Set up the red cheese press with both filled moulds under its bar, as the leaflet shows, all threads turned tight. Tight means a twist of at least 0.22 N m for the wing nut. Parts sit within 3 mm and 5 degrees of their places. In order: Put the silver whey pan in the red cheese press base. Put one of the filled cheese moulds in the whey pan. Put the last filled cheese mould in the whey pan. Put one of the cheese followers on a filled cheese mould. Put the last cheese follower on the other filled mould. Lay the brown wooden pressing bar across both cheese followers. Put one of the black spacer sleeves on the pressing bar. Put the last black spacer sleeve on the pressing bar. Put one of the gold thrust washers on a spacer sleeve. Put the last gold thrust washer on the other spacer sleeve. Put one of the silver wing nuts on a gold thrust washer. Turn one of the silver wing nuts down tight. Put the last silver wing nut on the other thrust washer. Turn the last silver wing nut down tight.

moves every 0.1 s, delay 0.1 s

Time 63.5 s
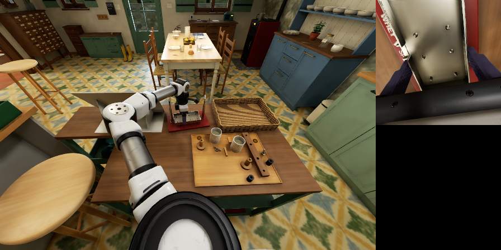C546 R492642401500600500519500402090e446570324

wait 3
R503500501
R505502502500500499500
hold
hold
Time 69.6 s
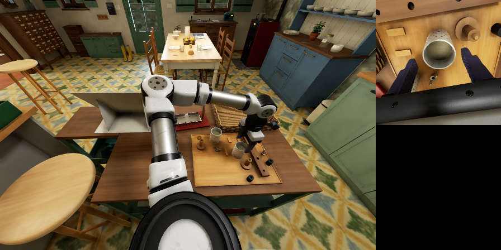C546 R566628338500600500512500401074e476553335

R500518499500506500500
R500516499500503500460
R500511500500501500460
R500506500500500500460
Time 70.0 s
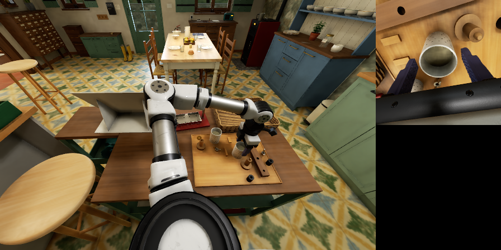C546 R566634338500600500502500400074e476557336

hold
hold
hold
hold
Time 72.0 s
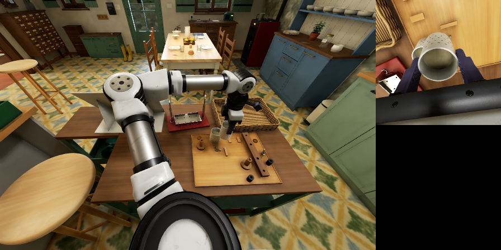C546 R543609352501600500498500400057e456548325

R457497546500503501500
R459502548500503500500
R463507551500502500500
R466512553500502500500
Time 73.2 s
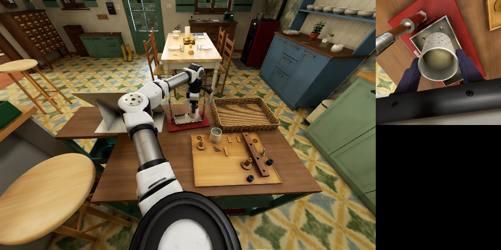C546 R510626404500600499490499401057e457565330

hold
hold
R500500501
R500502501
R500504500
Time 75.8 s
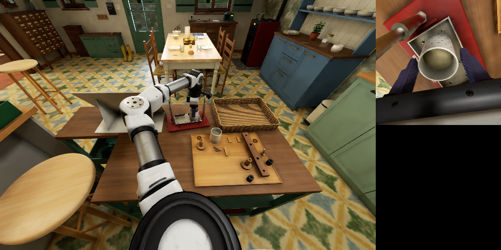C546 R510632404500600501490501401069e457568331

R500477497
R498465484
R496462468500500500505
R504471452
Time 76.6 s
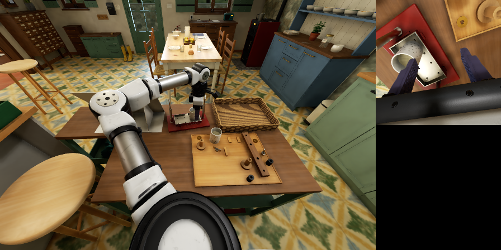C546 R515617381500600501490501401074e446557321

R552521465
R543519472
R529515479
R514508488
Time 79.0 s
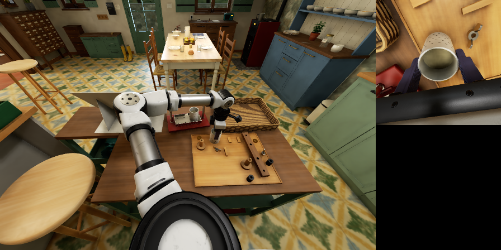C546 R538636362500600500490500401057e455563329

R500500500500500500490
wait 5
R494491500
R486482501
R470477504500497500500
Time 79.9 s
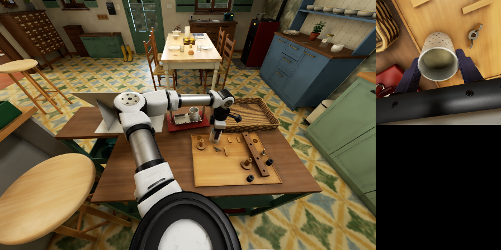C546 R538635362500600500490500401057e454563328

R456478508500495500500
R447480516500493500500
R445483522500492500500
R446487529500492500500
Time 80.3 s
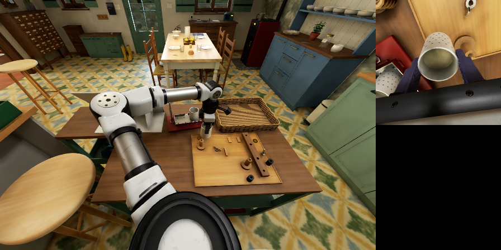C546 R522626366500600500496500400057e444558320

R449491534500492500500
R454494541500492501500
R459498545500492501500
R466504548501493500500
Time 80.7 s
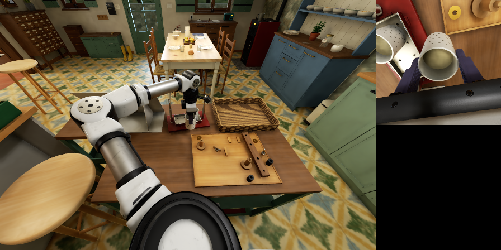C546 R501622380501600500507500400057e438558315

R473509546501494500500
R483514535
R493515521
R499510509
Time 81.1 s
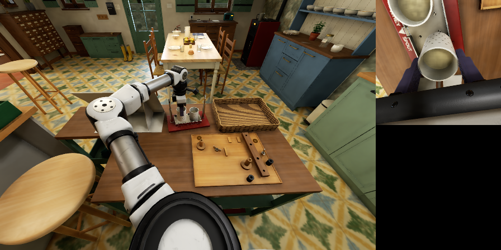C546 R490625398501600500516500401057e442562320

R500503503
hold
hold
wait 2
R500502500
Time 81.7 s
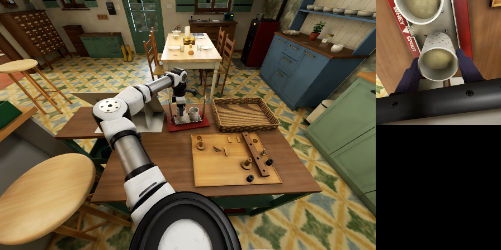C546 R489627400500600501515501401057e443564321

R500504500500499500500
R500505500
R500505500
R500505499
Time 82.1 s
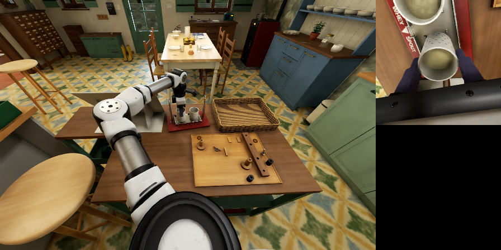C546 R489629400500600501516501401057e443565321

R500505499
R500504500
R500505500
R500505500
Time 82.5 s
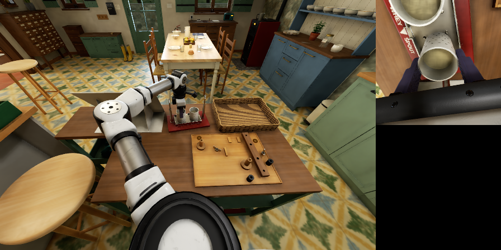C546 R489631400501600501516501401057e443566322

R500504500
R500503500
hold
R500500500
hold
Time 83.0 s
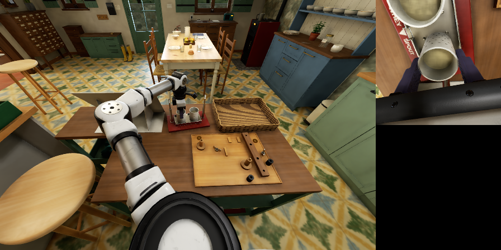C546 R489632400500600501516501401057e443566322

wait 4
R500500500500500500512
hold
hold
hold
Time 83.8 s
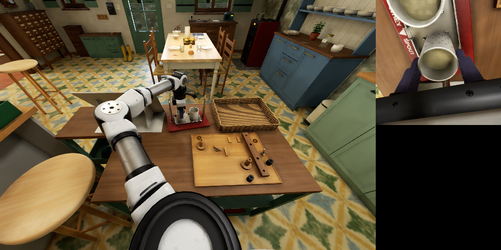C546 R489632400500600501516501401061e443566322

hold
hold
R500494500
R500483500
R502468497
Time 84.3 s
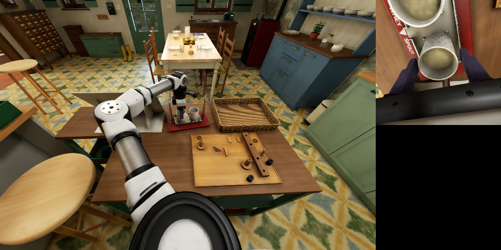C546 R490631400500600501516501401069e443566322

R506456490
R514457476
R523469460
R529485449499500500469
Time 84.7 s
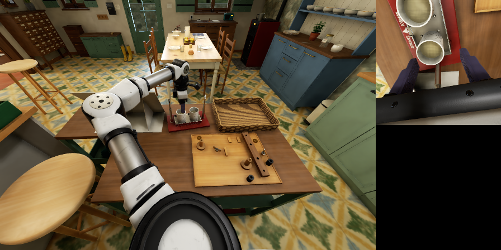C546 R493615394500600501516501401069e442558319

R532498445
R533509445
R532518445
R531524448
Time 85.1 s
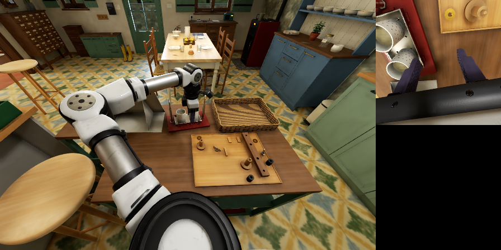C546 R506615371500600501516501401054e437552312

R528529451
R523529460
R516524472
R509515485
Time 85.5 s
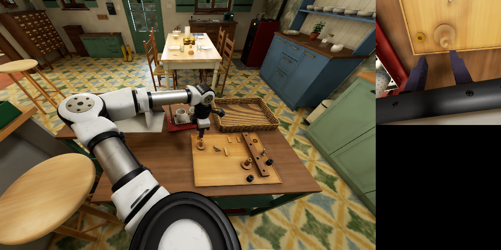C546 R516626353500600500516501401038e436554312

R504507494
R501502499
hold
hold
R501511500
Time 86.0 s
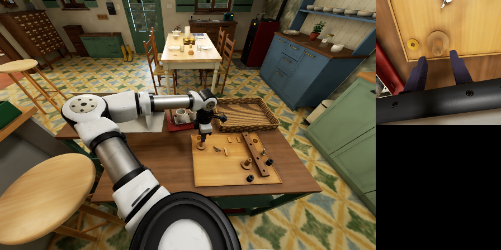C546 R517629350500600500516500401038e436555312

R502521500
R502527500
R501524501500501500462
R500516500
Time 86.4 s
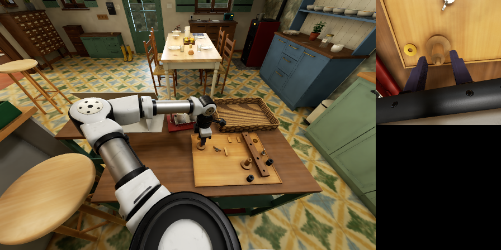C546 R518637350500600500516500401038e436558314

R500507500
R500502500
hold
hold
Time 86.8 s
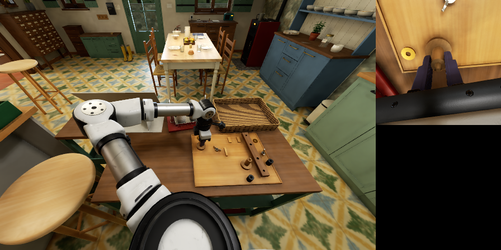C546 R518640351500600500515500401021e437561315

R497488504
R494475510
R486464524
R479460536
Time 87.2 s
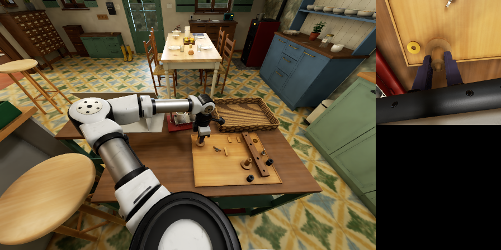C546 R516633353500600500515500401021e436558314

R473460546
R471464550
R469469554
R468475556
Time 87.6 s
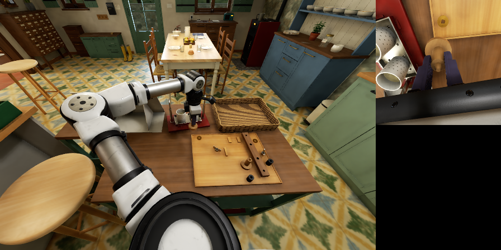C546 R505618372501600500515499401021e437554313

R467483556
R468490553
R475498543
R483504530
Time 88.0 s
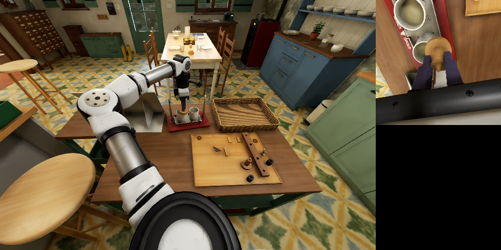C546 R493611395501600499515499401021e442554318

R491505515
R497503505
hold
hold
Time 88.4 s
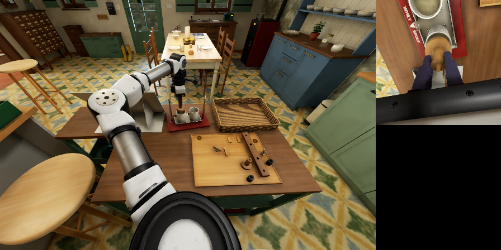C546 R490612400500600500515500401021e445556321

hold
R500506500
R500512500
R500514500
R500513500
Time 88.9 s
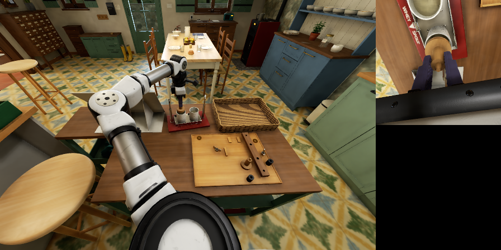C546 R490614400500600500515500401021e445557321

R500515499500499500500
R500518499
R500516500
R500511500
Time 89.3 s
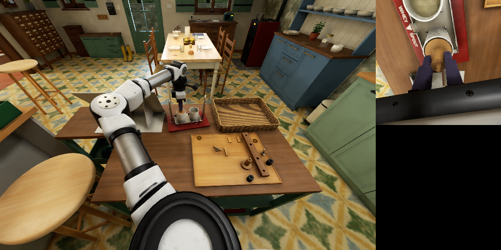C546 R490621400500600500516500401021e444560321

R501506500
hold
hold
R500501500500500500512
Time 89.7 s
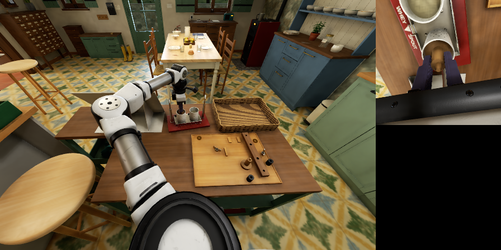C546 R490624400500600500516500401021e444562322

hold
hold
hold
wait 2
R500494500
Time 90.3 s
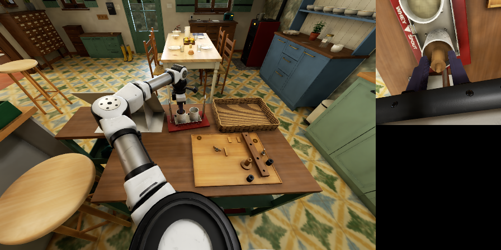C546 R490624400500600500516500401033e444562321

R500482500
R505467496
R513454489
R524454478
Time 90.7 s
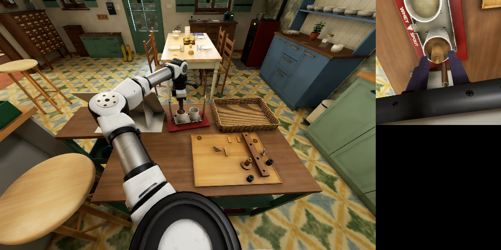C546 R491615399500600500516500401033e445558321

R535463468
R543478460
R547490456
R549499455499500500505
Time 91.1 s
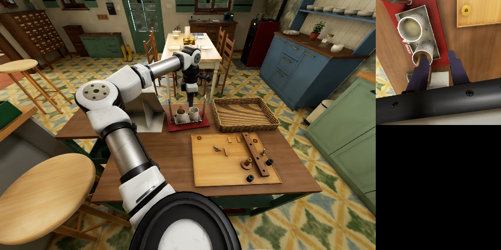C546 R505602385500600501516501401033e445549318

R550505455
R549510456e507510510
R548513456e509514513
R548516456500500499500e515509514
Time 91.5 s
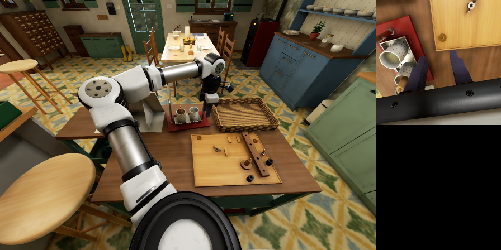C546 R525604367499600500516500401038e447547319

R548517456
R547519456
R546522457
R546524458
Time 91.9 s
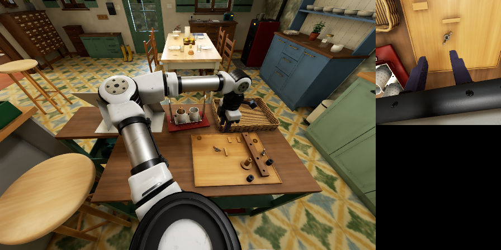C546 R544612348500600501516501401038e455549325

R546524458
R545525459
R542527461
R535525467
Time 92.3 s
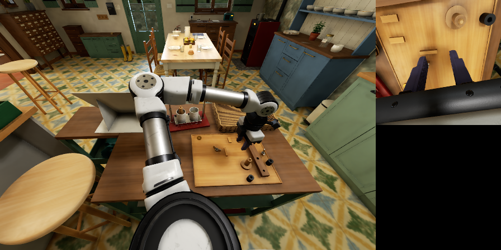C546 R562622331500600500516500401038e470550332

R526519476
R515511486
R506505494
hold
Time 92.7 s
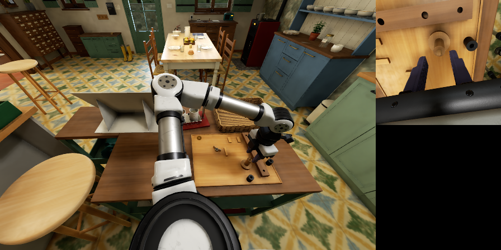C546 R571629323500600500516500401038e483553336

R500500500
hold
R500505500
R500516500
R499524500
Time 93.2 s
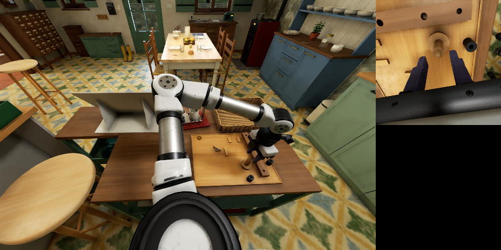C546 R571629322500600500516500401038e483553336

R499525500
R500519500500500500462
R500511500
R500505500
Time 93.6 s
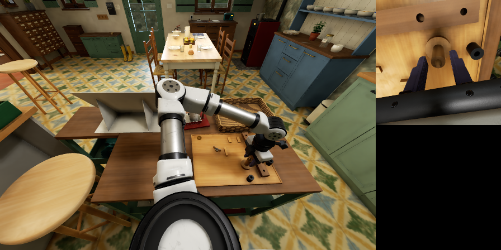C546 R571639322500600500516500401038e485558338

hold
R500500500
hold
hold
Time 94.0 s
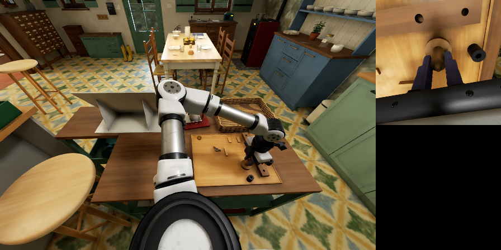C546 R571640322500600500516500401021e485558338

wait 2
R496489505
R491479512500501500500
R480471526500502500500
R470469538500503500500
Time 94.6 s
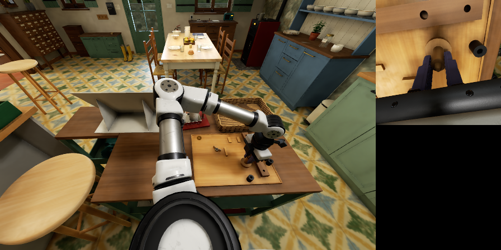C546 R570636325500600500516500401020e482556337

R463470548500504500500
R461474551500505501500
R461477552500506501500
R461479552500506500500
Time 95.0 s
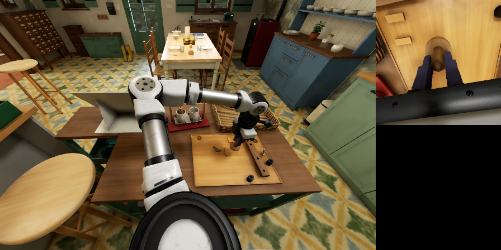C546 R556624342500600500510500401020e467552332

R459481553500506500500
R459483553500506500500
R459485553501506501500
R459488553501506501500
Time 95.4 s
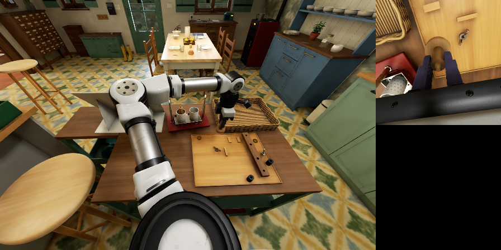C546 R540616364500600499501499400020e457552327

R458490554500506501500
R458493554500506500500
R460497553501505500500
R462501549501503501500
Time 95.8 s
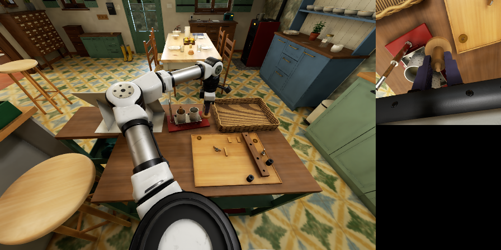C546 R524611387500600499493499400020e455555327

R470504539
R480505527501501501500
R490503514
hold
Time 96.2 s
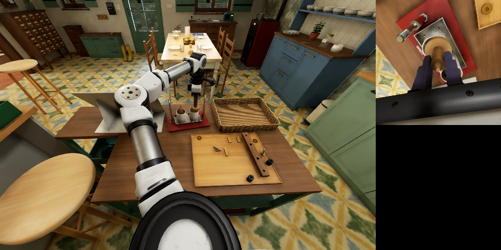C546 R511612403500600500490500401020e458558329

R501500501500500500500
R501500500
hold
R500501499
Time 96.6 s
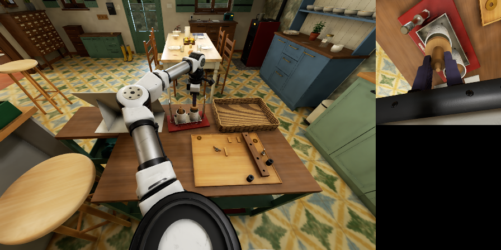C546 R510612404500600500490500401020e459558330

R500506500
R500511500
R501513500
R500513500
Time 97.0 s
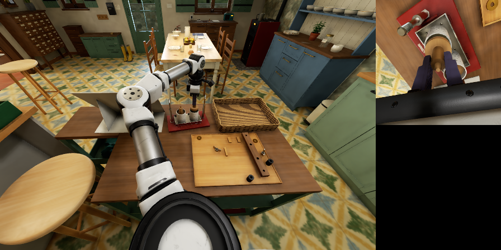C546 R510614404500600500490500401020e459559330

R500515500
R500517500
R500516500
R500512500
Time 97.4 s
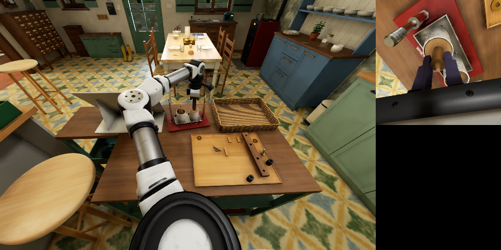C546 R510621404500600500490500401020e458562330

R500506500
hold
hold
hold
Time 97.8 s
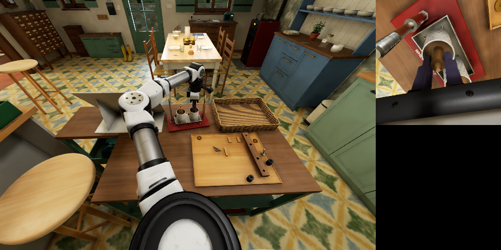C546 R510624404500600500490500401020e458564330

R500501500500500500513
hold
hold
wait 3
R500498500
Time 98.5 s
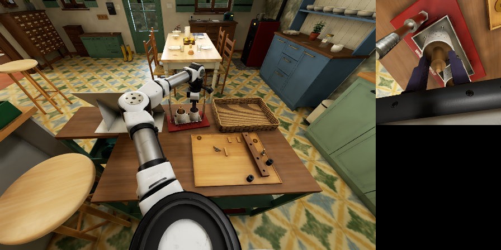C546 R510624404500600500490500401033e458564330

R500488500
R501476500
R504460498500502500500
R509452493500505500500
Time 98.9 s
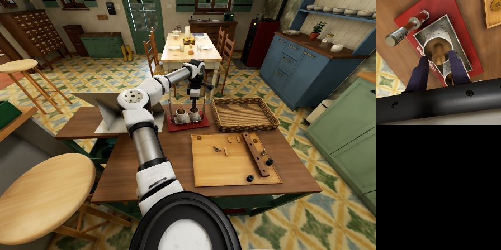C546 R510617404500600500489500401033e458561330

R520455483500511500500
R532468473500516500500
R541486465500521500500
R546501462500525500513
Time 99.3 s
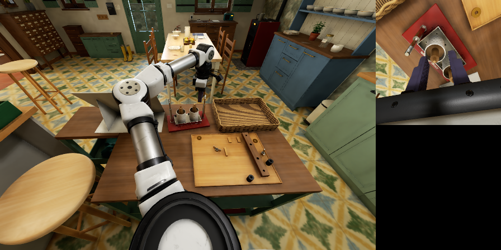C546 R520601396500600501472501404034e460553329

R547512460499527500500
R546518461499528500500
R545521461499528499500
R545523462499527499500
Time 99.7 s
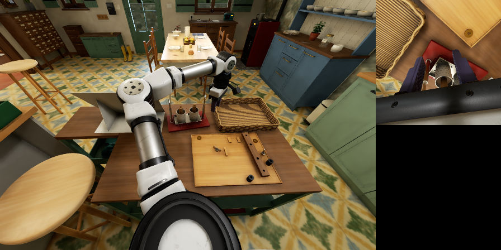C546 R538607380499600501438500421046e462553330

R544525462500527500500
R544527462500527500500
R544526463500527500500
R544526463499526500500
